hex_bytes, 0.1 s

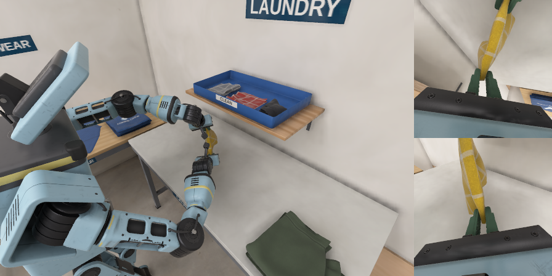R -17 716 812, 19 44 88, 97 -22 -10, 12. L -36 595 893, 25 76 60, -96 28 5, 14. Base. Camera 860, -3 59 80, 100 6 0

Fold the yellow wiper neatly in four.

7E17EB80F800800800F1481581781B800800800EEF800800800
